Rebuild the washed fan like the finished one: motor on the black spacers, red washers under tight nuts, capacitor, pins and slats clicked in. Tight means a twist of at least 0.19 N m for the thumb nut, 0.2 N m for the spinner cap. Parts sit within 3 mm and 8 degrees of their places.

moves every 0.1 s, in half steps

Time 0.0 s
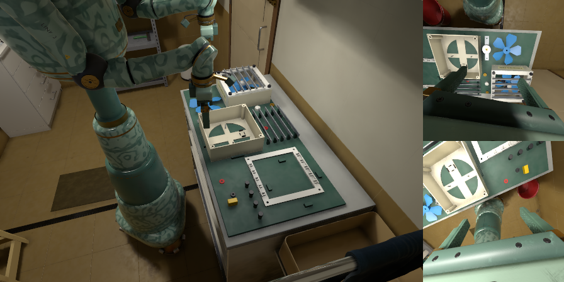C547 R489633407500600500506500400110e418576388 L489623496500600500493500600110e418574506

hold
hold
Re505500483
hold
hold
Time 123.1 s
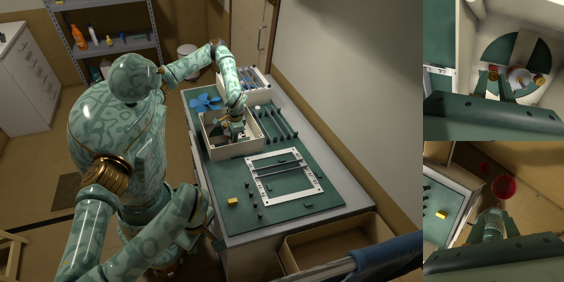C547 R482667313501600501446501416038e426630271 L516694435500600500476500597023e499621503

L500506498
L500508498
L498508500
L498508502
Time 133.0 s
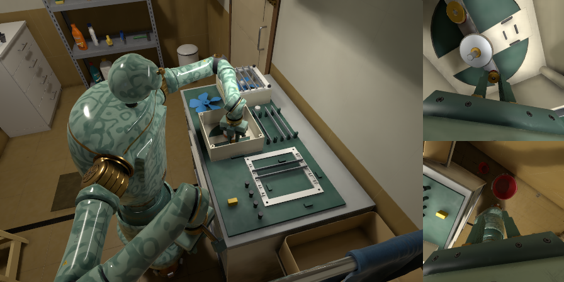C547 R482667313501600501446501416038e426630271 L515699436500600500585500448023e500641506

L500498500500616500500
L498498498500616500500
L498498498500616500500
L498498498500616500500
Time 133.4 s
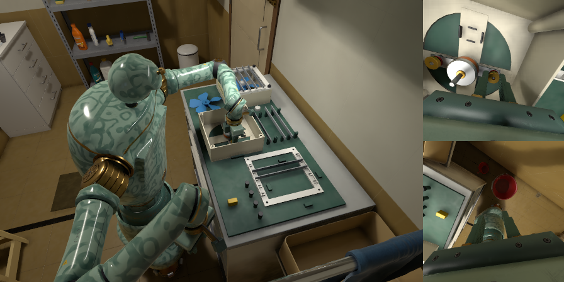C547 R482667313501600501446501416038e426630271 L515699436500600500518500402023e500647506

L500498498500616500500
L500498498500616500500
L500498500500616500500
L498498500500616500500e497538494
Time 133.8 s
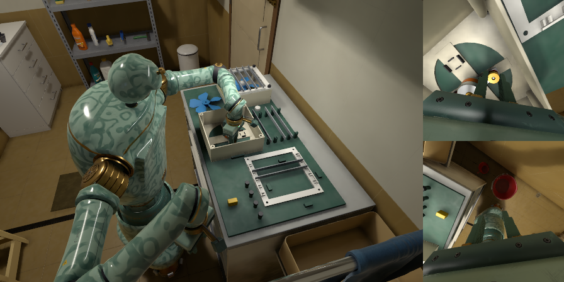C547 R482667313501600501446501416038e426630271 L515699436500600500439500421023e500653506

L498498500500616500500
L498498498500612500500
L500498498498602500500
L500498498498584500500
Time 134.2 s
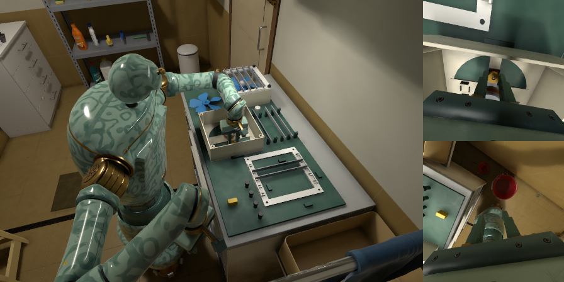C547 R482667313501600501446501416038e426630271 L515699436501600500401501489023e499660504

L500498498500548500500
L500498498500516500500
L498498500
L498498500500500500500
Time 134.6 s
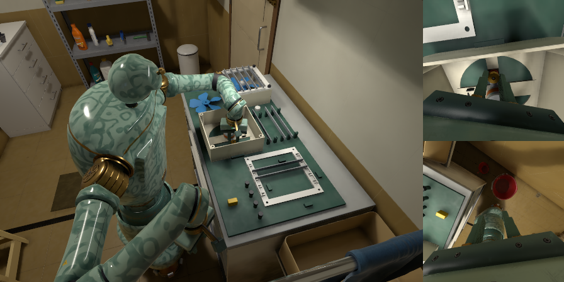C547 R482667313501600501446501416038e426630271 L515699435500600500401500511023e499662504

L498498500500500500510
L498498500500500500509
hold
hold
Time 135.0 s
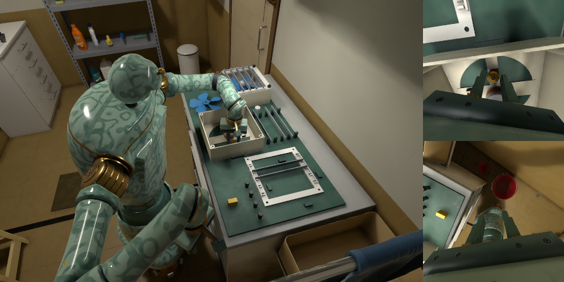C547 R482667313501600501446501416038e426630271 L515699435500600500401500511032e499661504

L500500500500492500500
L500500500500460500500
L500498500500426500500
L498498500500402500500
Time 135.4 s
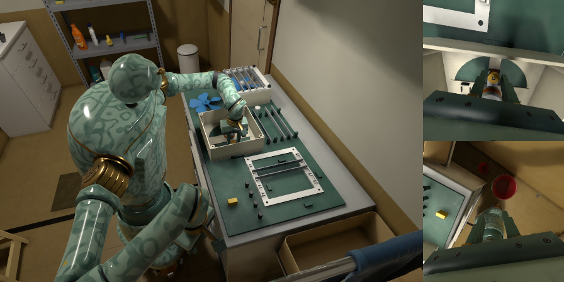C547 R482667313501600501446501416038e426630271 L515699435500600500403500475032e500659504

L498498500500390500500
L498498502500384500500e501474506
L500498502500382500500
L498500500500382500500
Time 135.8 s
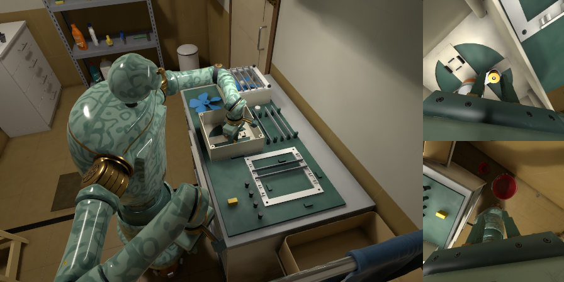C547 R482667313501600500446501416038e426630271 L515699436500600500454500411032e500653506

L498500500500384500500
L500498500500384498500
L500498500500382500500
L498498500500384500500
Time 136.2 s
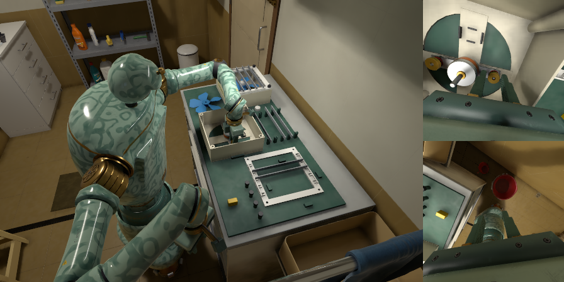C547 R482667313501600501446501416038e426630271 L515699435500600500537500407032e500646506

L498498500500384500500
L498498500500382500500
L500500500500382500500
L500500500500382500500
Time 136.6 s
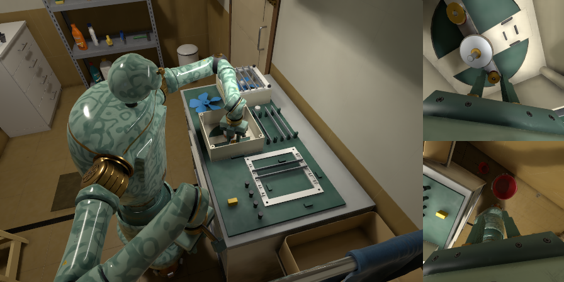C547 R482667313501600501446501416038e426630271 L515699435500600499594500467032e501640506

L498498500500384500500
L498498500500384500500
L498498502500382500500
L500498502500382500500
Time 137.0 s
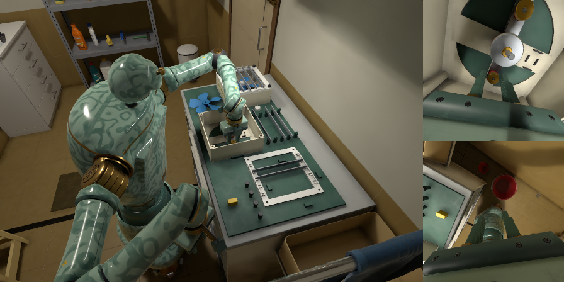C547 R482667313501600501446501416038e426630271 L515699435500600499587500549032e500633506

L500498500500382500500
L500498500500382500500
L498498500500384500500
L498500500500384500500
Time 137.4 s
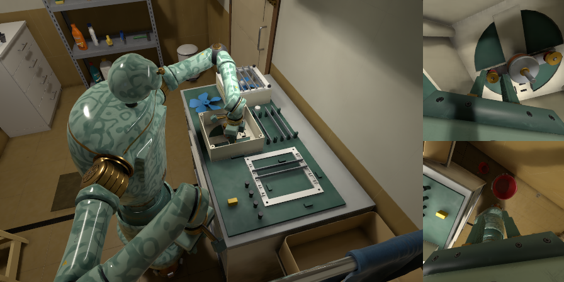C547 R482667313501600501446501416038e426630271 L515699435500600499521501598032e500627504

L498500500500386500500
L500498502500394500500e497482496
L500498502500414500487
L500498500500450500500
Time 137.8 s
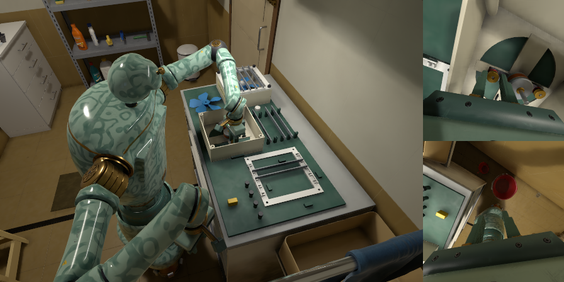C547 R482667313501600500446501416038e426630271 L515699435500600499454501589024e500623503

hold
L498500500
L498500500500508500500
L498500500500538500494
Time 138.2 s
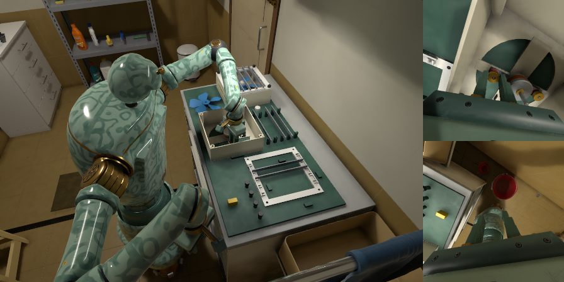C547 R482667313501600501446501416038e426630271 L515699435500600499455501589024e500622503

L498500500500572500500
L498500500500598500500
L498500500500610500500
L498500500500616500500
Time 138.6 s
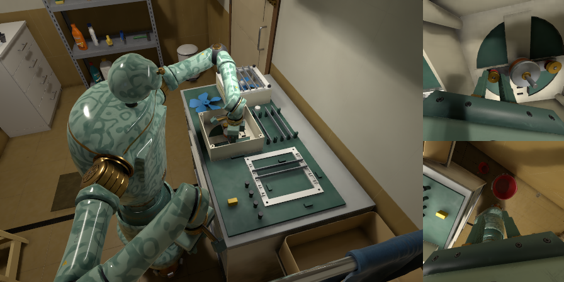C547 R482667313501600501446501416038e426630271 L515699435500600499525500597024e500627504

L498500500500616500500
L498500500500616502500
L498500500500614502500
L498500500500614500500
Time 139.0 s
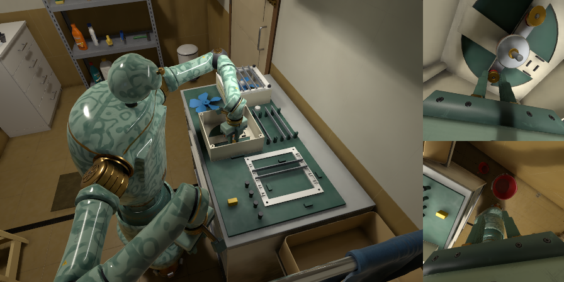C547 R482667313501600501446501416038e426630271 L515699435500600500589500546024e501633505

L498500500498616500500
L498500500498616500500
L500500500500616500500
L500500500500616500500
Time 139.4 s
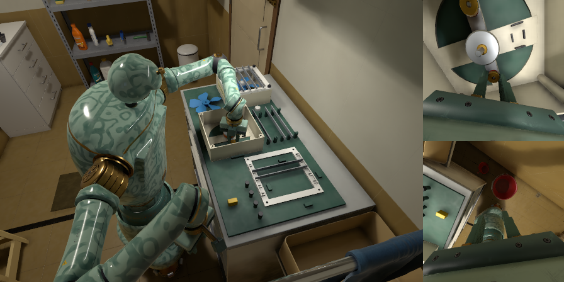C547 R482667313501600501446501416038e426630271 L515699435500600499593500464024e500639506

L500500500500614500500
L500500500500616500500
L500500500500616500500
L500500500500616500500
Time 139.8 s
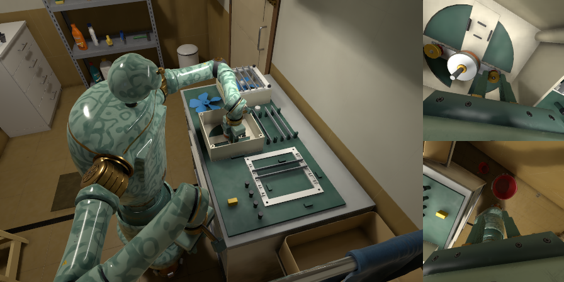C547 R482667313501600501446501416038e426630271 L515699436500600500536500407024e500645506

L500500500500616500500
L500498498500616500500
L500498498500616500500
L500498498498616498500
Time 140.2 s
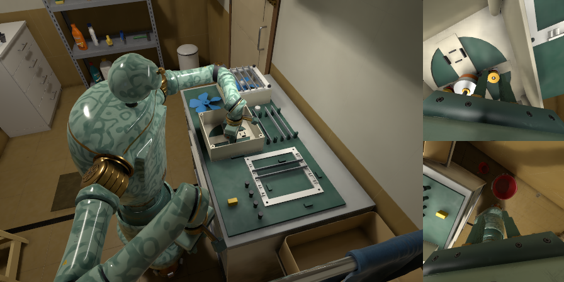C547 R482667313501600501446501416038e426630271 L515699436500600500455500411024e500651506

L500498498498616498500
L500498498498616500500
L500498498500614500500
L500498498500602500500e497534492
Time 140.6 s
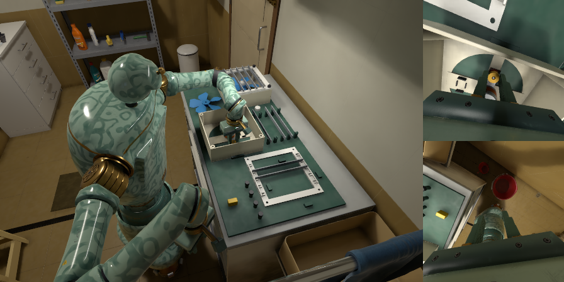C547 R482667313501600501446501416038e426630271 L515699436500600500404500473024e500657505

L500498498500584500500
L498498498500550500500
hold
hold
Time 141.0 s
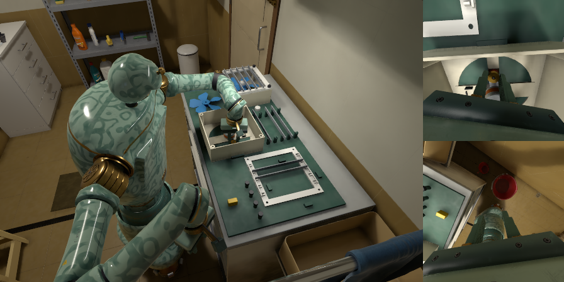C547 R482667313501600501446501416038e426630271 L515699436500600500400500503024e499661504

L498498498498500500510
L498498498498500500508
L498498498500498500500
hold
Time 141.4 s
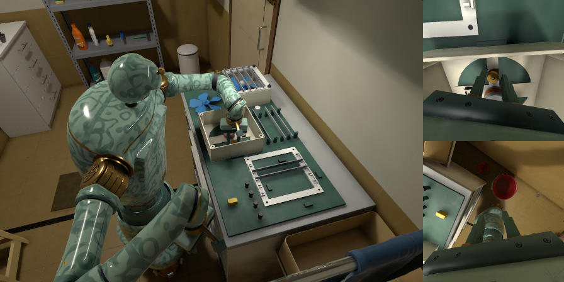C547 R482667313501600501446501416038e426630271 L515699435500600499400500503032e499661504

hold
L500500500500478500500
L500500500500444500500
L498500502500414500500
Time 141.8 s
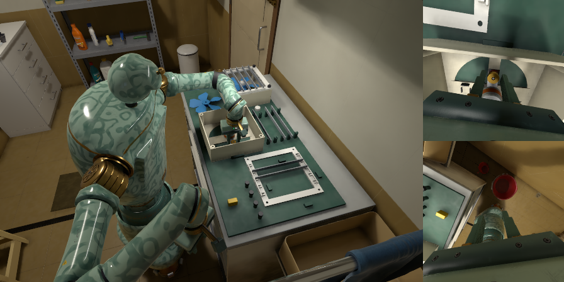C547 R482667313501600501446501416038e426630271 L515699435500600500403500477032e499659504

L498498502500396500500
L498498500500388500500
L498498500500384500500
L498500500500384500500e501478506
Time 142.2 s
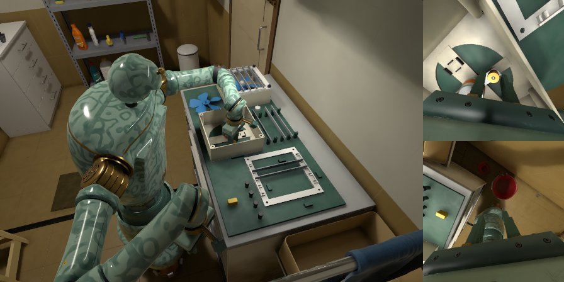C547 R482667313501600501446501416038e426630271 L515699435500600500450500413032e500652506

L500500500500384498500
L500498500500384500500
L500498500500384500500
L498498500500384500500
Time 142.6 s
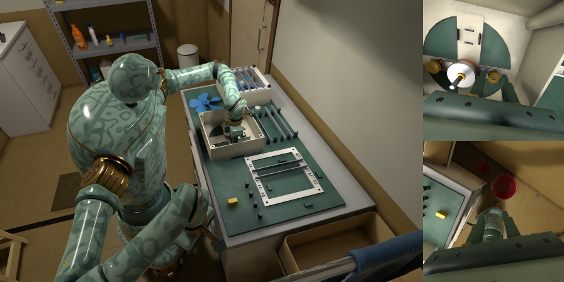C547 R482667313501600501446501416038e426630271 L515699435500600500532500405032e500647506

L498498500500384500500
L498498502500384500500
L500498502500384500500
L500498500500386500500
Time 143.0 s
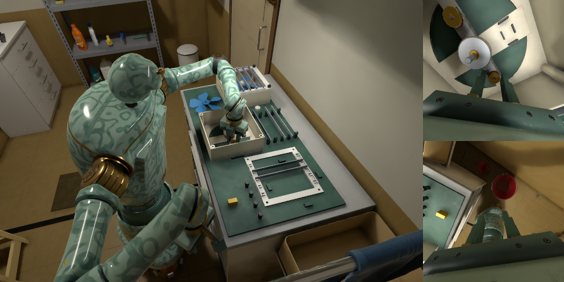C547 R482667313501600501446501416038e426630271 L515699436500600499592500461032e500640506

L500500500500386500500
L498500500500384500500
L498498500500384500500
L498498500500384500500
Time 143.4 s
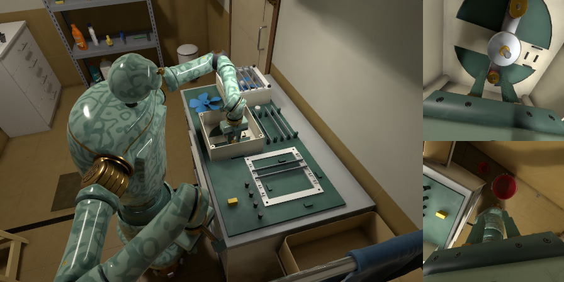C547 R482667313501600501446501416038e426630271 L515699435500600499591500542032e500634506

L498498500500384500500
L498500500500384500500
L500500500500384500500
L500498500500384500500
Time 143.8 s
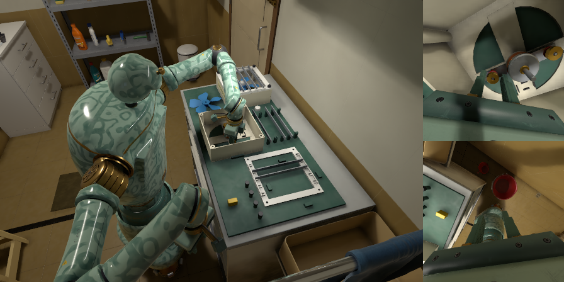C547 R482667313501600501446501416038e426630271 L515699435500600499529501596032e500628504

L500498500500384500500
L498498500500392500500
L498498500500404500487
L498498500500432500500
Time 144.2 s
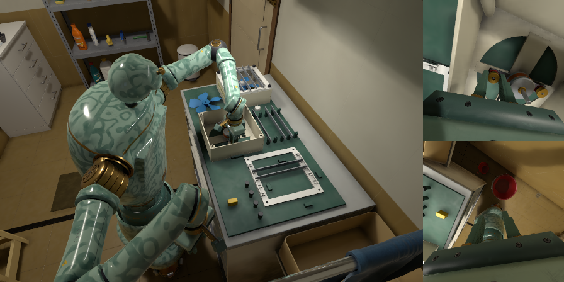C547 R482667313501600501446501416038e426630271 L515699435500600499457501590023e500622503

L500498502500468500500
hold
L500500502500500500495
L498500500500524500500
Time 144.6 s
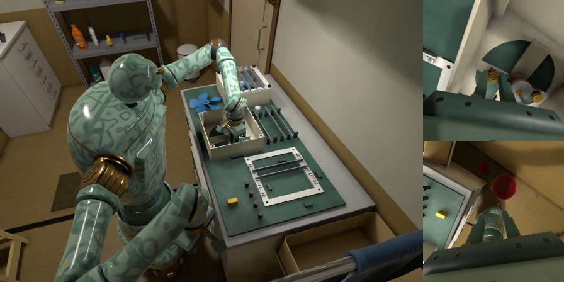C547 R482667313501600501446501416038e426630271 L515699435500600499451501587023e499621502

L498500500500556500500
L498500500500586500500
L498500500500604500500
L498500500500614500500
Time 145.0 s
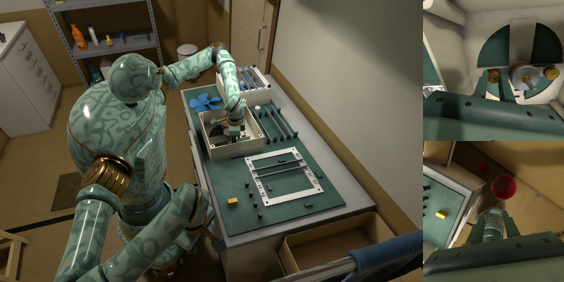C547 R482667313501600501446501416038e426630271 L515699435500600499514500599023e500625504

L500500500500616500500
L500500500500616500500
L500500500500616500500
L500500498500616500500
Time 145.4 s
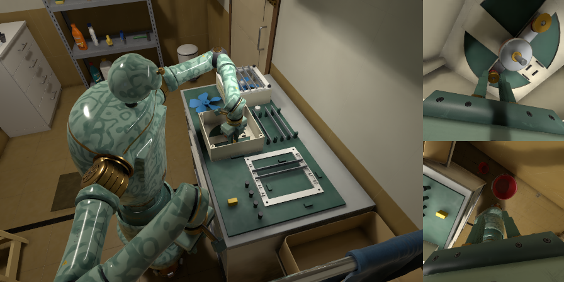C547 R482667313501600501446501416038e426630271 L515699436500600500583500555023e500632505

L498500498500616502500
L498500498500614502500
L498500498500614500500
L500500498498616500500
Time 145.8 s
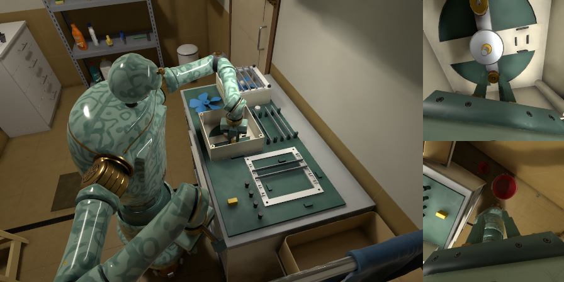C547 R482667313501600501446501416038e426630271 L515699436500600500597500475023e501637506

L500500498498616500500
L500500498500616500500
L498500498500616500500
L498500498500616500500
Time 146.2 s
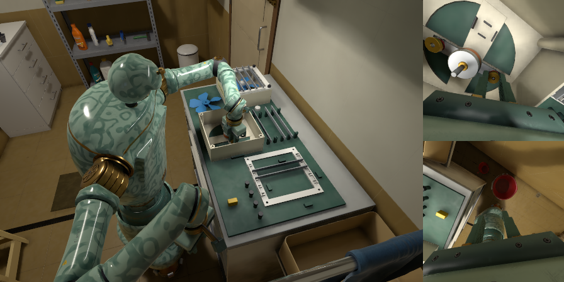C547 R482667313501600501446501416038e426630271 L515699436501600500546500411023e501643506

L498500498500616500500
L498498498500616500500e498538498
L500498498500614502500
L500498498500616502500
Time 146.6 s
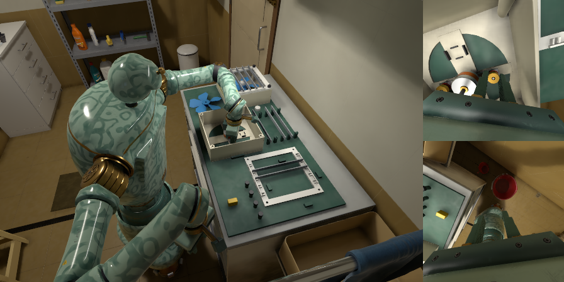C547 R482667313501600501446501416038e426630271 L515699435500600500465500406023e500650506

L500498498498616500500
L498498498498616500500
L498498498498616500500
L500498498498608500500
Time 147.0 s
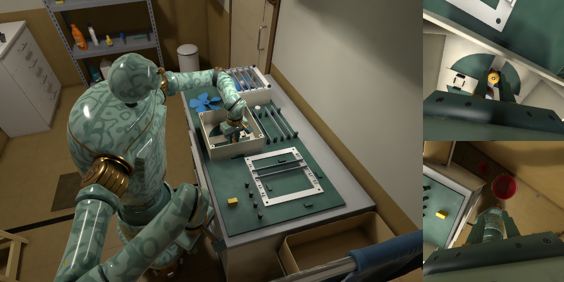C547 R482667313501600501446501416038e426630271 L515699435500600500407500464023e500657505

L500498498500596500500
L500498500500566500500
L498498500500532500500
hold
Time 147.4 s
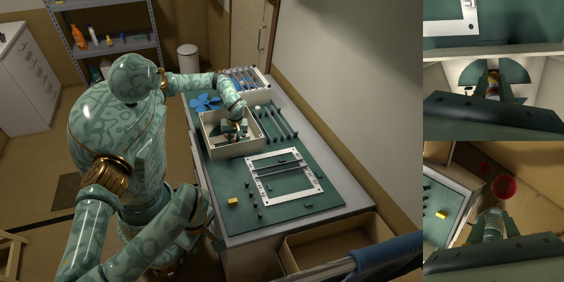C547 R482667313501600501446501416038e426630271 L515699435500600500400500502023e499660504

hold
L498498500500498500510
L498498500500498500509
hold
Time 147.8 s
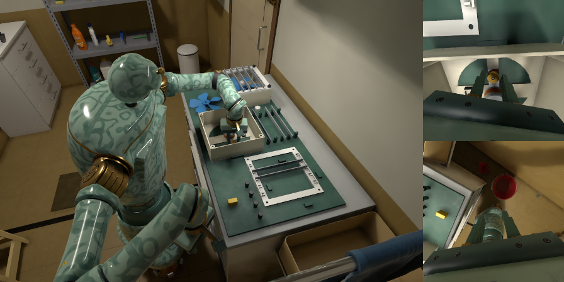C547 R482667313501600501446501416038e426630271 L515699435500600500400500502032e499660504

L500500500
L500500500500492500500
L498500500500462500500
L498498500500428500500
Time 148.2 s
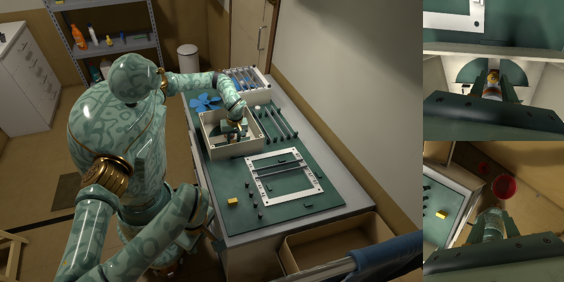C547 R482667313501600501446501416038e426630271 L515699435500600500401500484032e499659504

L498498500500404500500e503478506
L500500500500390498500
L500500500500386498500
L500498500500384500500
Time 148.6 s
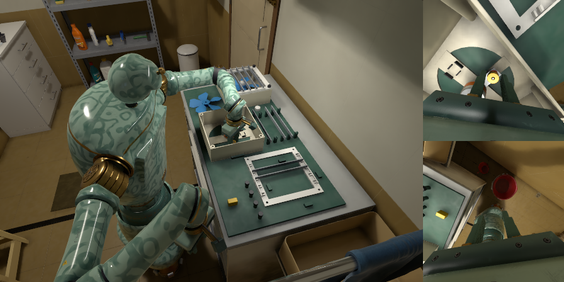C547 R482667313501600501446501416038e426630271 L515699435501600500442500419032e500654505

L498498502500384500500
L498498502500384500500
L498498500500386500500
L500498500500384500500
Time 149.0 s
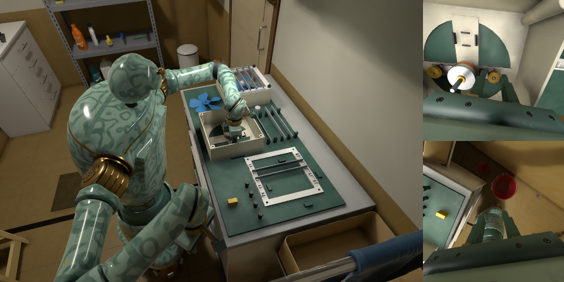C547 R482667313501600501446501416038e426630271 L515699435500600500522500403032e500647506

L500498500500384500500
L500498500500384498500
L498498500500384498500
L498500500500386500500
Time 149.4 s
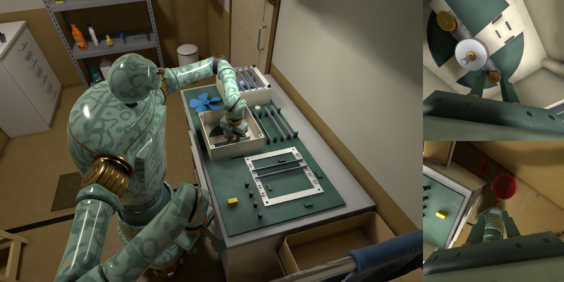C547 R482667313501600501446501416038e426630271 L515699435501600500588499452032e501640506

L498500502500384500500e500480498
L500498502500384500500
L498498500500384500500
L500498500500384500500
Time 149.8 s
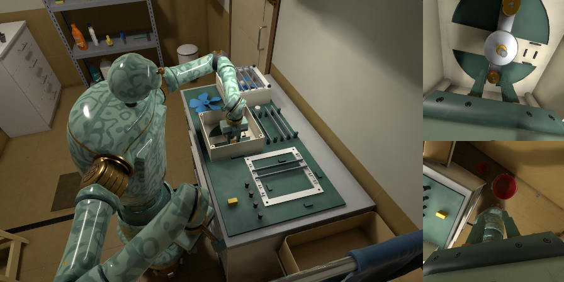C547 R482667313501600500446501416038e426630271 L515699435500600500594500533032e501635506

L500500500500384500500
L498498500500384500500
L498498500500384500500
L498498500500384500500
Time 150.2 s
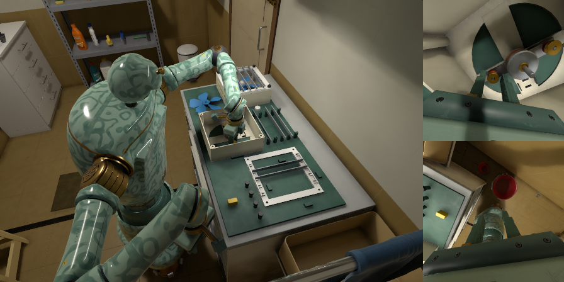C547 R482667313501600501446501416038e426630271 L515699435500600500538500593032e500629504

L500500500500384500500
L500498500500388500500
L500498502500398498500
L498498502500414498484
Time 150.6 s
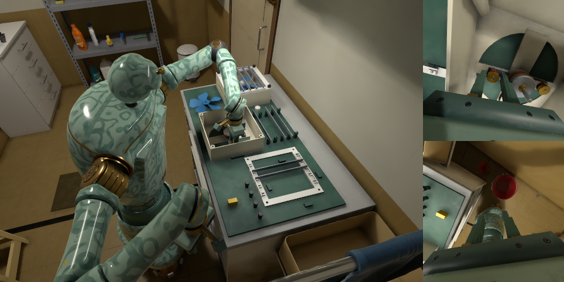C547 R482667313501600501446501416038e426630271 L515699435500600499462501592029e500623503

L498500500500450500500
hold
hold
L498498500500510500500
